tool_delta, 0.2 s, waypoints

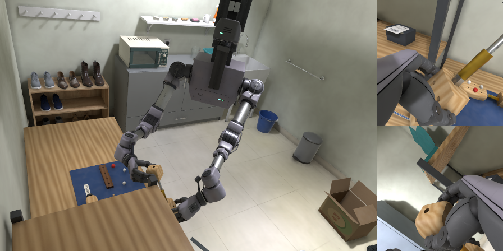R -6 784 809, 96 -7 -26, -27 -10 -96, 51, tips 15 9 124, 23 75 125, 5 75 125, -12 43 56, -28 40 50. L 84 947 770, -67 67 33, 45 1 89, 73, tips 14 -5 124, 25 -92 128, 5 -93 126, -15 -91 121, -31 -61 109. Base. Camera 1200, 10 54 84, 98 -18 0

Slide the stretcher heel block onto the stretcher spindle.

R499501501500500500485t501519498i499489498m500492498r500500500l500500500 L501499499500500500485t503464494i499513502m500513500r500503500l499499500 B500500500
